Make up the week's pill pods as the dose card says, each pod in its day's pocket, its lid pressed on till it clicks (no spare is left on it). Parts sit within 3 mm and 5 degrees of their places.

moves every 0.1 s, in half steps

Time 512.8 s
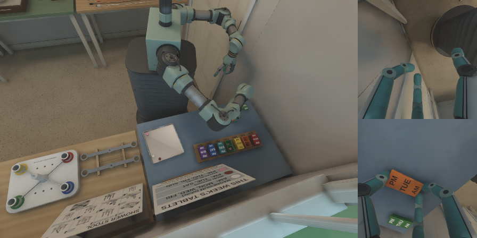C562 R607735391500600500461500592054t500432644i513513648m486513648e559666340 L601715465500600500411500453061t500585646i513492646m486493646e587657533

Rt500516504i500486498m500486498
Rt500515506i500482496m501481496
hold
hold
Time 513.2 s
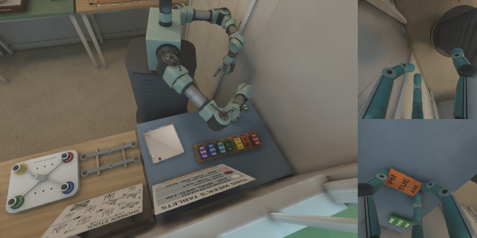C562 R607735391500600500461499592054t500427647i514508647m486508648e559666340 L601715465500600500411500453061t500585646i513492646m486493646e587657533

hold
R499490502
R500476500
R502450488499500497500
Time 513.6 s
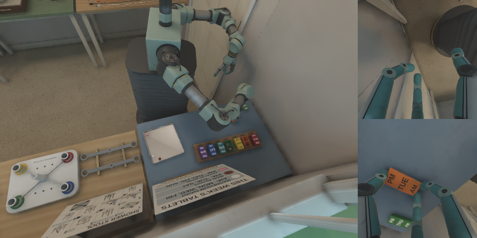C562 R607734391499600500461499592054t500426647i514507647m487507647e559666340 L601715465500600500411500453061t500585646i513492646m486493646e587657533

R507426471501502496500
R518422436502506494500
R527434401505510493500
R536458366507512492500
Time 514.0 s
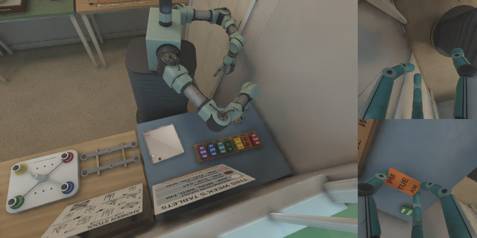C562 R609725385502600501462500593054t500426647i514507647m487507647e555660335 L601715465500600500411500453061t500585646i513492646m486493646e587657533

R543476343508514490500
R545490337510516491500
R543496343508514490500
R534502372507512492500
